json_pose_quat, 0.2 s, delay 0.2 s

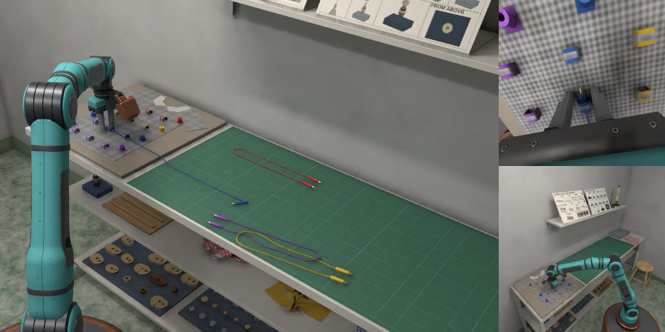R 556 618 35, 0 0 -100, 98 21 0, 30. Base. Camera -240 -1155 1054, 54 65 -53, 78 -62 4
{"arm": {"position": [0.556, 0.618, 0.035], "rotation": [0.001, 0.628, 0.778, 0.000], "gripper": 0.030}, "base": [0.000, 0.000, 0.000]}

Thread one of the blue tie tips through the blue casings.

{"arm": {"position": [0.556, 0.619, 0.035], "rotation": [0.000, 0.629, 0.778, 0.001], "gripper": 0.000}}
